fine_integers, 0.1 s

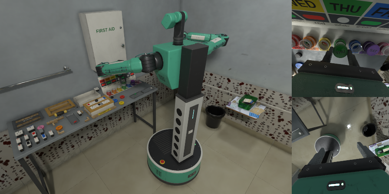R 404 -363 1075, 0 0 -100, -1 -100 0, 110. L 629 245 841, -1 -1 -100, 13 -99 0, 47. Base. Camera -866 780 1605, 75 -40 -53, -49 -87 -3
40385,-36314,107535,31393,-130,64,11000,62917,24457,84094,31305,1980,-94,4734,0,0,0

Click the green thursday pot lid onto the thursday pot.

40401,-36285,107536,31389,-130,64,11000,62813,24506,83205,31313,1967,-85,3798,1,17,-1
